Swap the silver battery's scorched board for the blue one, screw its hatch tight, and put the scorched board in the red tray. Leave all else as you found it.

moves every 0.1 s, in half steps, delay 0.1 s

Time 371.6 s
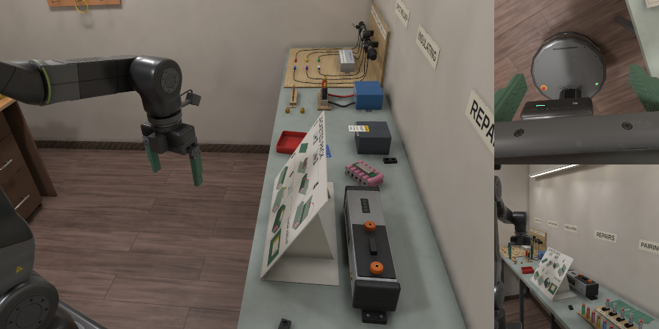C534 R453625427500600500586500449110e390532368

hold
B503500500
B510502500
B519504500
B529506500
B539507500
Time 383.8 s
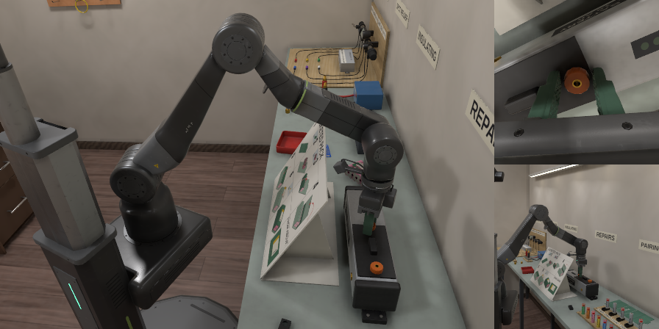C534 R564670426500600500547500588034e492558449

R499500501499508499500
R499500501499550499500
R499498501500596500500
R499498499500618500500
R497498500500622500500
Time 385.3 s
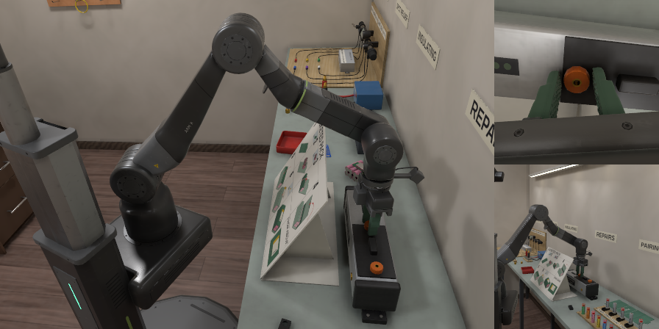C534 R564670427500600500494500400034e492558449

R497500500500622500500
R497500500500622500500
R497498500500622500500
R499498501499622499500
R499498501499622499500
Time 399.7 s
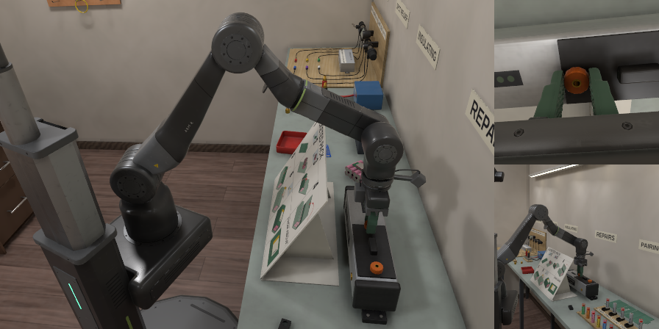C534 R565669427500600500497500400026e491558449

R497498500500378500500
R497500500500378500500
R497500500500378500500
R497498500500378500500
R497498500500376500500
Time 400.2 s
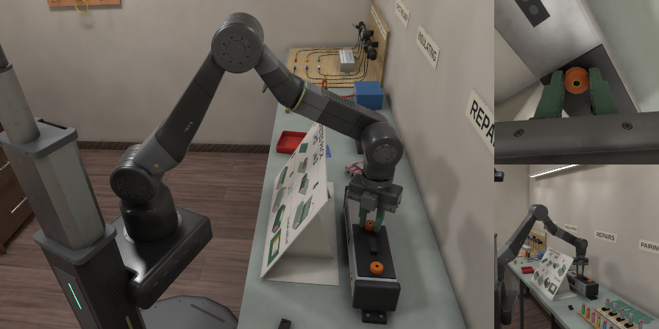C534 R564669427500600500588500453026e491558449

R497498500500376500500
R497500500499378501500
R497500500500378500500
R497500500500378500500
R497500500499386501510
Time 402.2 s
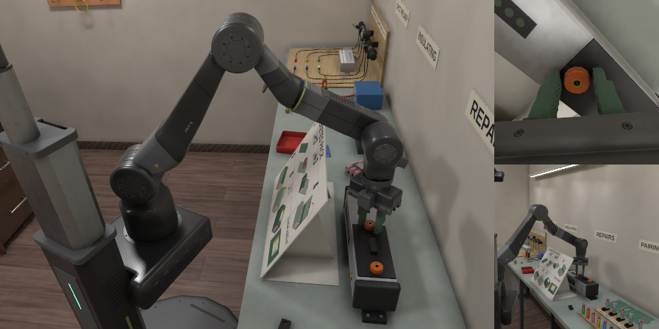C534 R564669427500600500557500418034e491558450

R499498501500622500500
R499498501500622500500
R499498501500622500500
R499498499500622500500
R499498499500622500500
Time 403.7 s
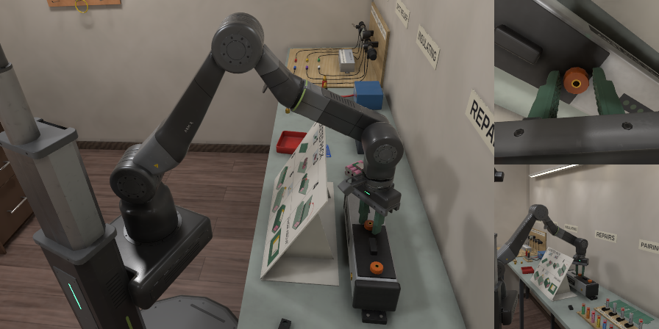C534 R564669427500600500456500590034e491558449

hold
R499500501
hold
R499500501500492500500
R499500501500450500500
R499498501500404500500
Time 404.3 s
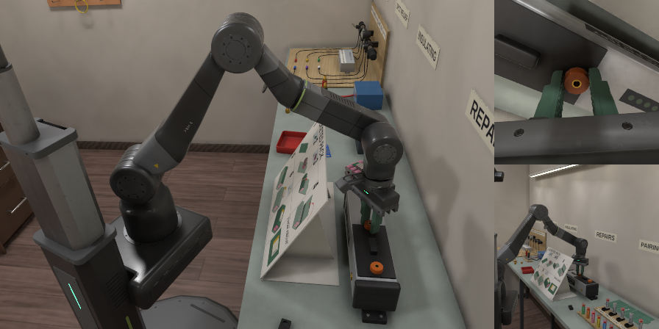C534 R564669426500600500459500591025e491558449

R499498501500382500500
R499498501500378500500
R499498501500378500500
R499500501500378500500
R499498501500378500500
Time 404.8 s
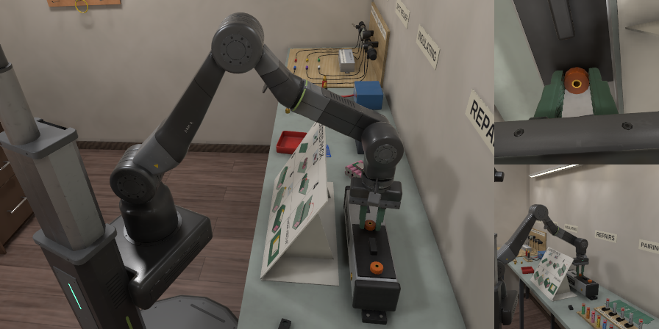C534 R564669426500600500401500515025e491558449

R497498503500376500500
R497498503500376500500
R496498501500378500500
R496498501500378500500
R496500501500378500500
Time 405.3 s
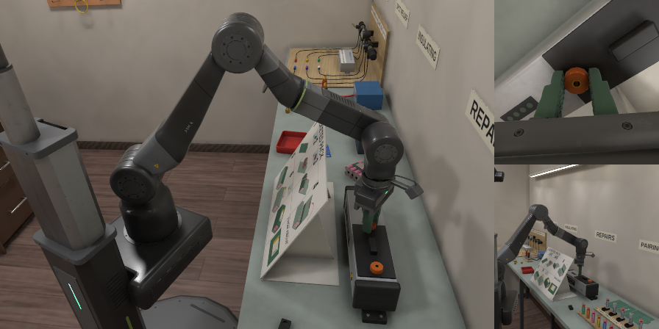C534 R565669426500600500444500417025e491558449

R496500501500378500500
R496498501500378500500
R496498501500376500500
R497498500500376500500
R497498500500378500500
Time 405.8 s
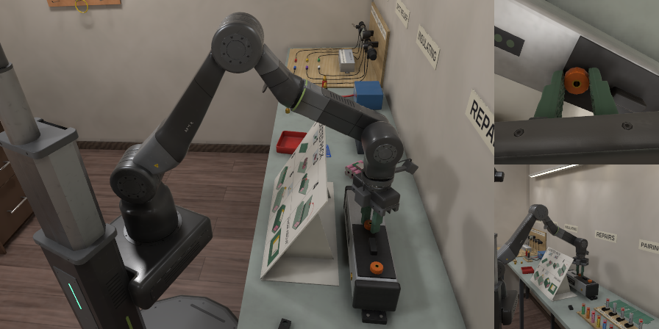C534 R565669427500600500540500408025e491558450

R497498500500378500500
R497498500500378500500
R497496500500378500500
R497496500500378500500
R497494500500376500500
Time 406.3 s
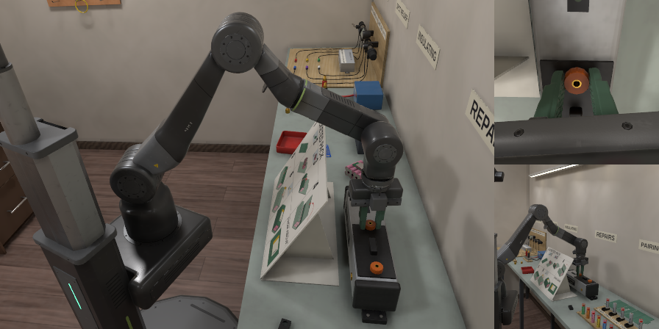C534 R564669427500600500600500507025e491558449

R497494500500376500500
R499496499500386500500
R500498500500428500500
R499498501500472500500
hold
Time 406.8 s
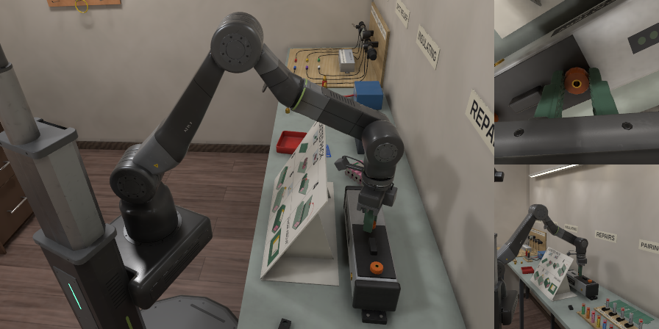C534 R564668426500600500549500587025e491558449

R497498500
R497498500499504499500
R497492500499518499500
R499484501500538500500
R500474500500564500500
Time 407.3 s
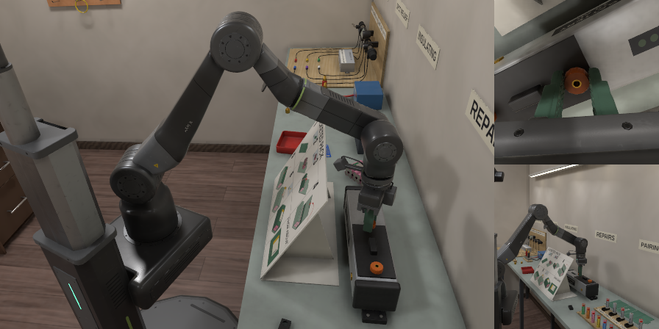C534 R564668427500600500552500585025e491557450

R503472506500586500500
R510480518500602500500
R520492534500610500500
R525498543500612500500
R525500543500610500500
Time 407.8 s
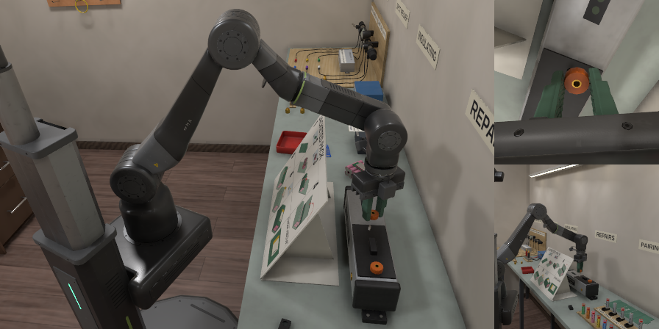C534 R567663430500600500597500523025e490557451

R522504537500610500500
R517510531501608499500
R508520517501598499500
R503528506500582500500
R499530501500556500500
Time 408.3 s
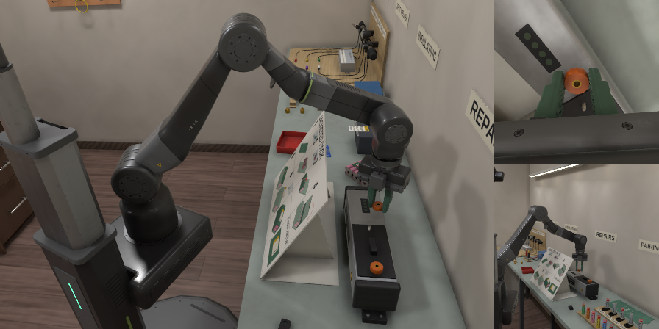C534 R572665439500600500579500438025e494560455

R497524500500532500500
R497512500500514500500
R499506499500506500512
R497502500499504499500
R497500500
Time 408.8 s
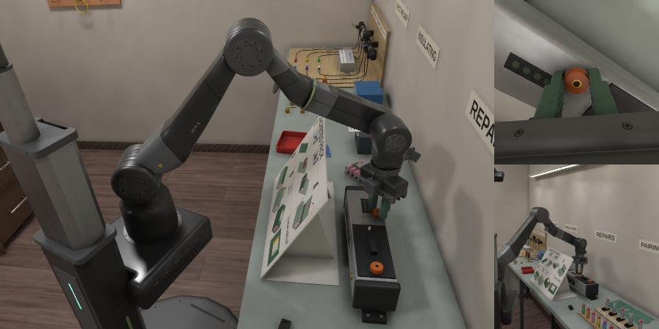C534 R573671439499600500551500414025e496562455

hold
hold
hold
R497490500500518500500
R497480500500540500500
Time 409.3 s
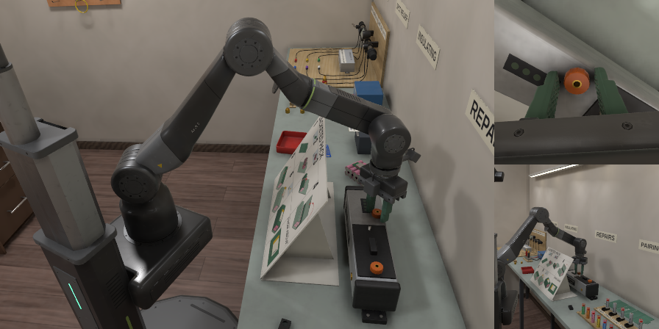C534 R573671439500600500550500413037e496562456

R497466500500566500500
R499460496501588499500
R493468476501602499500
R485484453500610500500
R479494439500612500500
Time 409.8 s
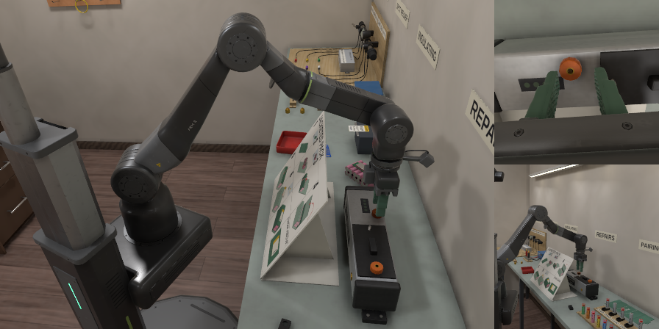C534 R572664436500600500478500402037e493559454

R479496433500614500500
R478498432500614500500
R478500432500614500500
R478500432500612500500
R478498432500612500500
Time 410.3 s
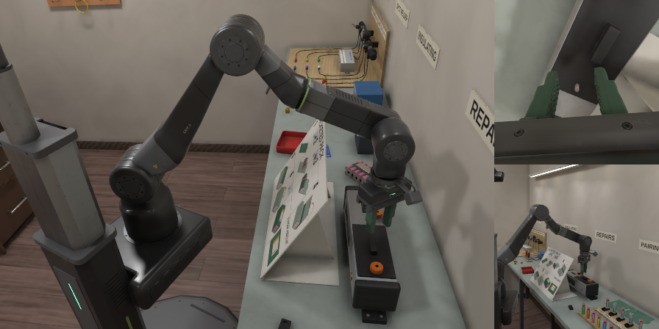C534 R566664418500600500405500470037e491558446

R479498433500614500500
R479498433500614500500
R481500432500612500500
R481500435497612500500
R483510452497606500500
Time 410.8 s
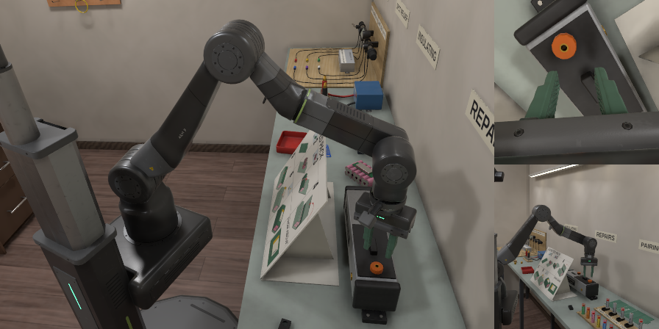C534 R561664399500600501426500567037e490558437

R489520472500594500500
R496528487500566500500
R499526496500540500500
R497518500500520500500
R499508501499508499462
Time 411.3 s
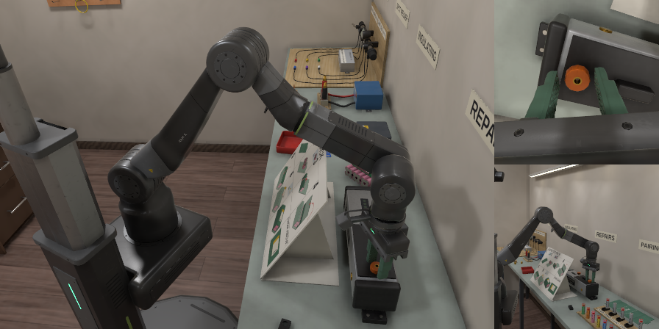C534 R560669394500600500478500598037e491561433

R499502501
R497500503500500500500
hold
R499498501
hold
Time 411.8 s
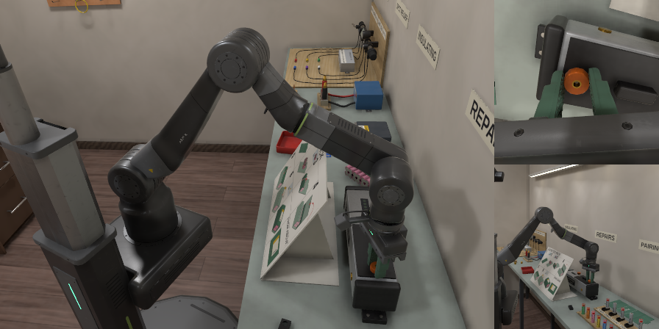C534 R559670394500600500482500598025e492561433

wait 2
R500498500500450500500
R500498500500400500500
R500498500500378500500
R499498501500378500500
R499498501500378500500
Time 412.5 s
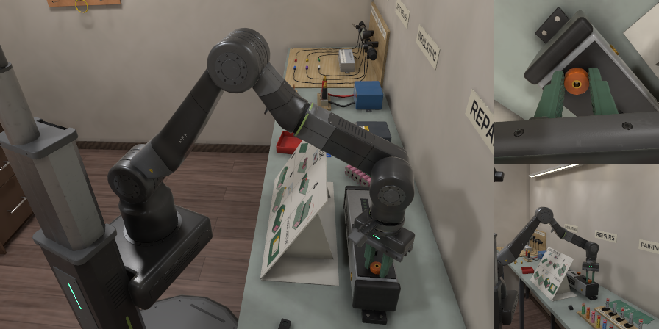C534 R559670394500600500432500573025e492561433

R499498501500378500500
R499498501500376500500
R499498501500376500500
R497498500500378500500
R497498500500378500500
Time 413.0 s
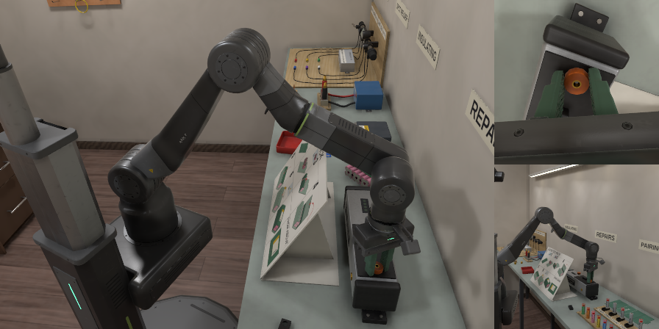C534 R560670394500600500409500459025e492561433

R496498501500378500500
R496498501500378500500
R496498501500378500500
R496498501500376500500
R496498501500376500500
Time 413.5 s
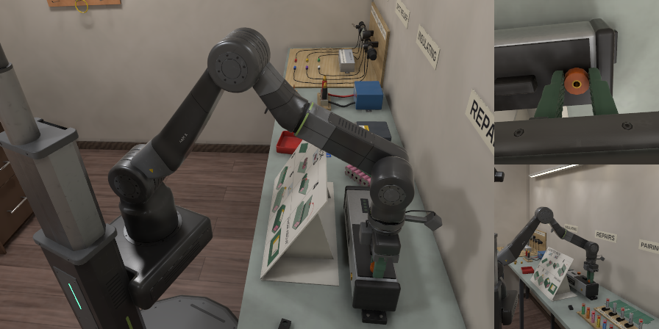C534 R560670394500600500496500400025e492561433

R496498499500378500500
R496498499500378500500
R496498499500378500500
R496498499499378501500
R496498499499378501500
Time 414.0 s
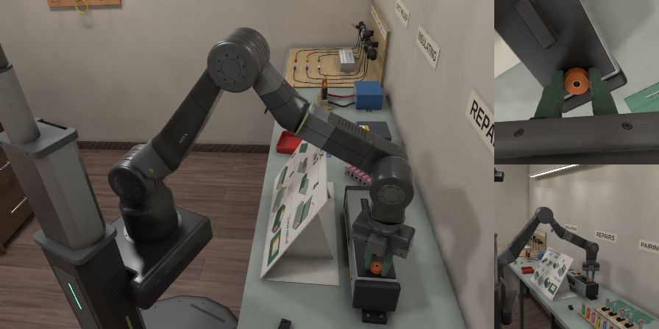C534 R560670394500600500583500444025e492561433

R496498499500376500500
R497498497500376500500
R497498497500378500500
R497498497500386500510
R499498499500428500509
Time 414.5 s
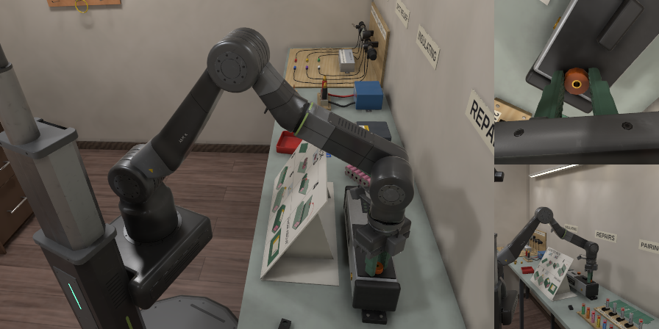C534 R560670394500600500581500559025e492561433

R499498499500472500500
hold
R499498501499508499500
R499498501499550499500
R499498501500596500500
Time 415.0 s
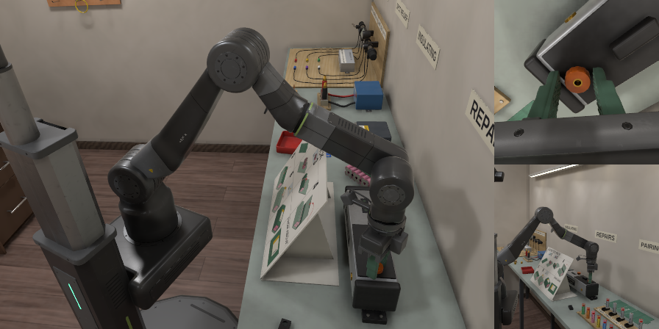C534 R560670394500600500570500571034e492561433

R497500500500618500500
R499500501500622500500
R499498501500622500500
R499498501500622500500
R499498501500624500500
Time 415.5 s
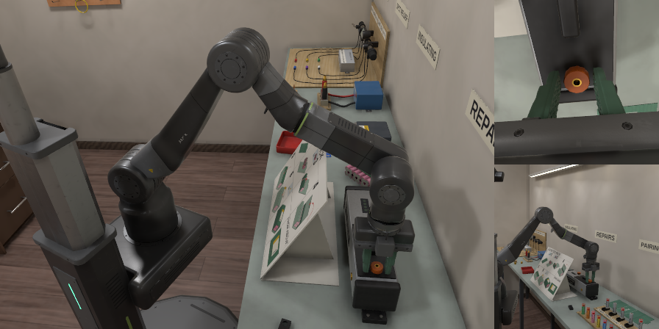C534 R560670394500600500596500473034e492561433

R499498501500624500500
R499498501500622500500
R499500501500622500500
R499500501500622500500
R499498501500622500500
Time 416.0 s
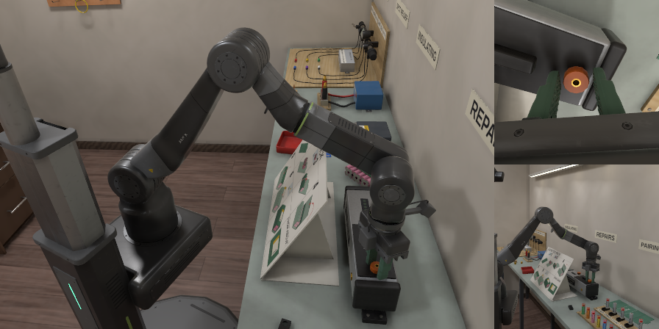C534 R560670394500600500517500401034e492561433

R497498500500622500500
R497498500500622500500
R499498501500622500500
R499498501499624499500
R499498501499624499500
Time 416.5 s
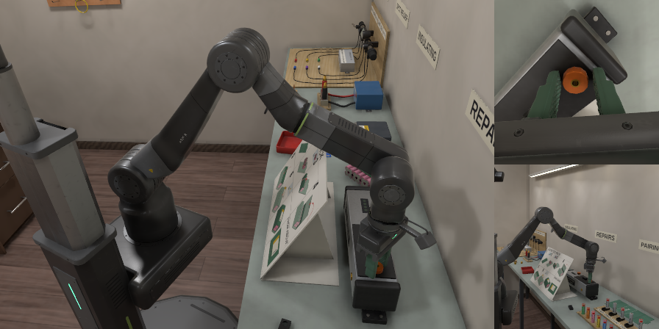C534 R559670394500600500419500442034e492561433

R499498501500622500500
R499500501500622500500
R499500501500622500500
R499498501500622500500
R499498501500622500500
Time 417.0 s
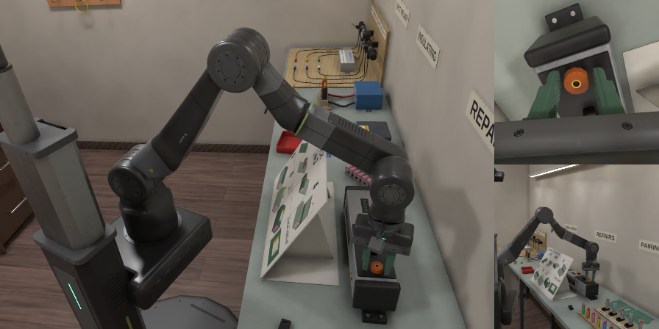C534 R560670394499600500412500548034e492561433

R499500501499622499500
R499500501499614499466
R499498501500574500500
R497498500500528500500
hold
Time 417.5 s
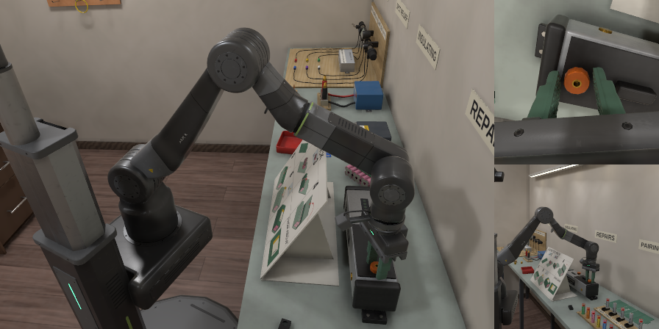C534 R560670394499600500482500598026e492561433

hold
hold
R497498500500492500500
R497498500500450500500
R497498500500404500500
R499498501500382500500
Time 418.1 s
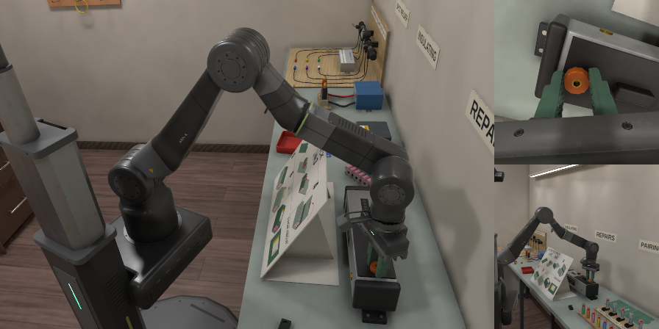C534 R560670394500600500468500595025e492561433

R499498501500378500500
R497498500500376500500
R497498500500376500500
R497498500500378500500
R497498500500378500500
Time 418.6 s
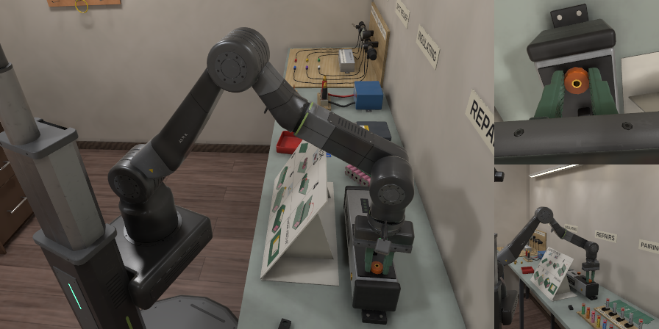C534 R560670394500600500401500514025e491561433

R497498500500378500500
R497498500500378500500
R497498500500378500500
R497498500499378501500
R497498500499376501500
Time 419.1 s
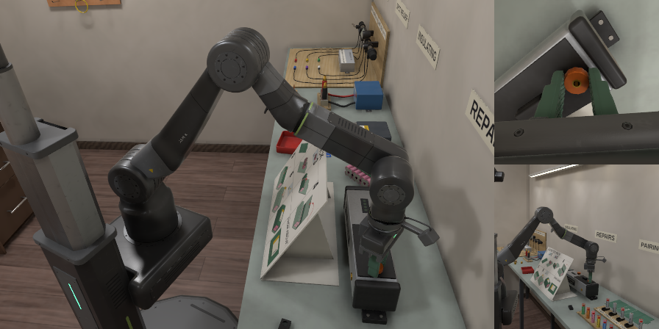C534 R560670394500600500444500417025e491561433

R497498500499376501500
R497498500499378501500
R497498500499378501500
R496498499500378500500
R496498499499376499500
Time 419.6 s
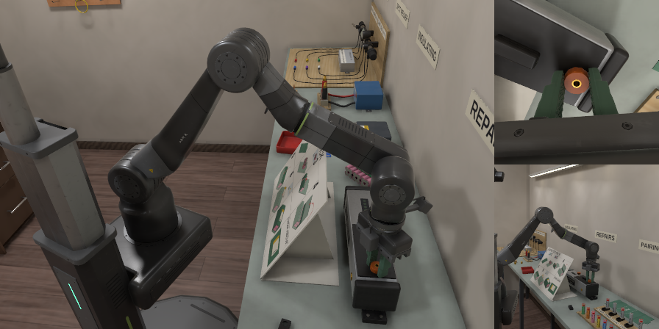C534 R560670394500600501550501413025e492561433

R496498499499376499500
R497498500499378499500
R497498500499378499500
R499498499499378499500
R499498499499378499500
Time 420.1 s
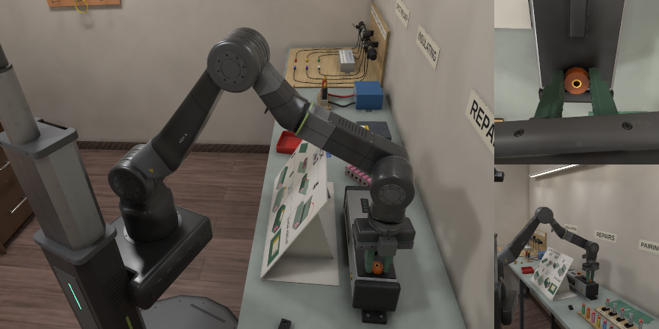C534 R560670394500600501600500496025e492561433

R499498499499386499510
R499498499499426499509
hold
hold
R499498501500500500500
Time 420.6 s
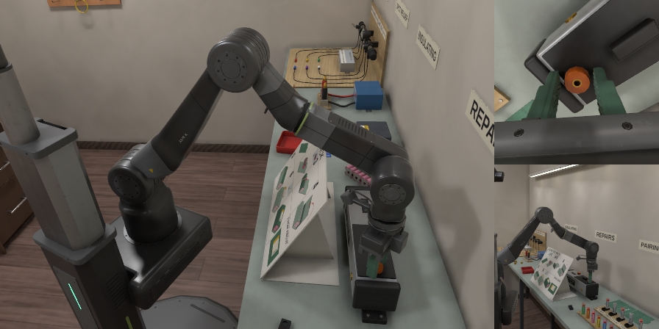C534 R560670394500600500566500575034e492561433

hold
R499500501
hold
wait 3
R499498501500550500500
R499498501500600500500
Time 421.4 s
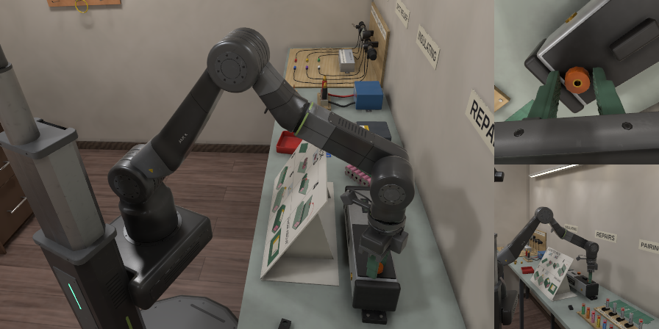C534 R559670394499600500569500573034e492561433

R499498501499620499500
R499498501499622499500
R499498501500622500500
R499500501500622500500
R497500500500622500500
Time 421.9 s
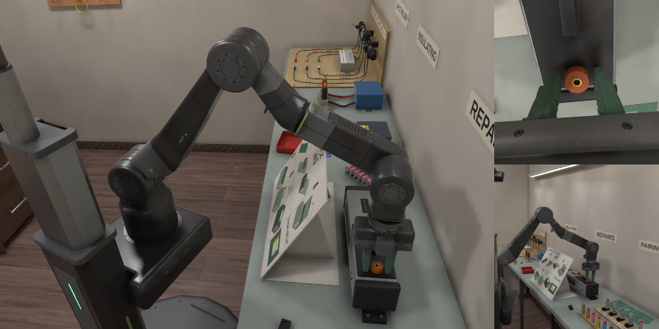C534 R560670394500600500599500483034e491561433

R499498501500622500500
R499498501500622500500
R499498501500622500500
R499498501500624500500
R499498501499624499500
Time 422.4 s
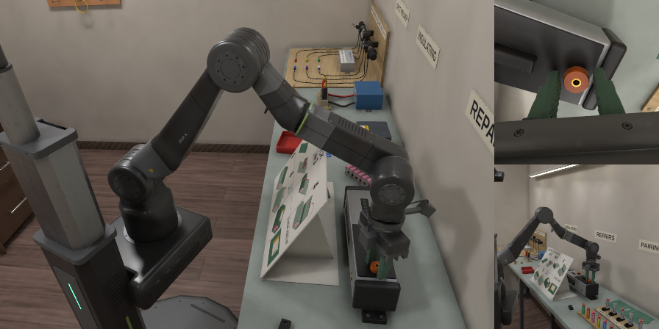C534 R559670394500600500517500401034e492561433

R499500501499622499500
R499500501500622500500
R497500500500622500500
R497498500500622500500
R499498501500622500500
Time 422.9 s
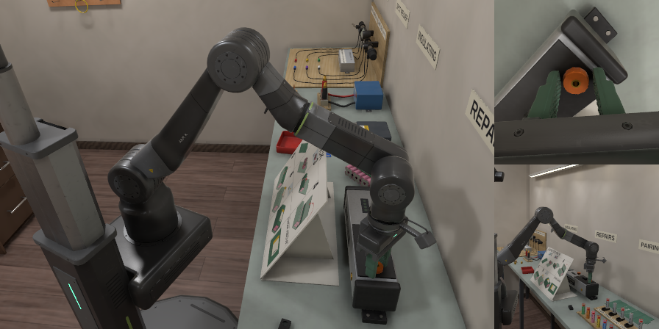C534 R559670394500600500418499442034e492561433

R499498501500622500500
R499498501499622499500
R499498501499624499500
R499498501501624499500
R499500501501614499466
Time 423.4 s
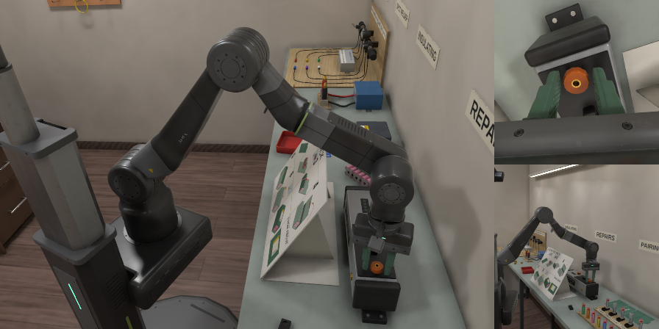C534 R559670394500600500413500549034e491561433

R499498501500572500500
R499498501
R499498501500504500500
hold
hold
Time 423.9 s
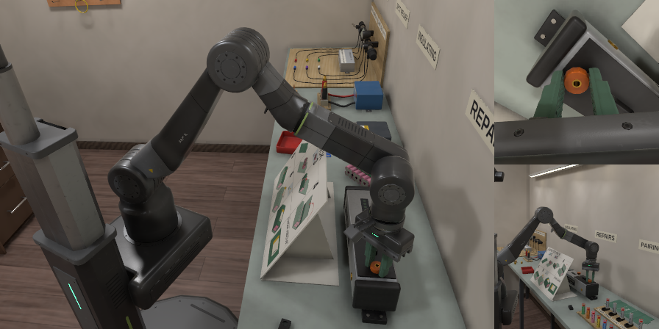C534 R559670394500600500441500581026e491561433

R499500501500492500500
R499500501500450500500
R499500501500404500500
R499500501500382500500
R499500501500378500500
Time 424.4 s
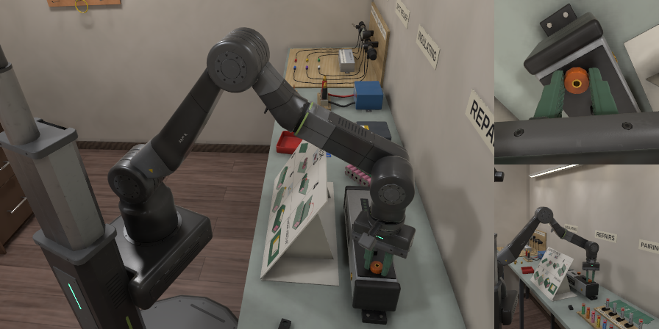C534 R560670394500600500411500546026e492561433

R499500501500378500500
R499500501500378500500
R497500500500378500500
R497500500500378500500
R497500500500378500500
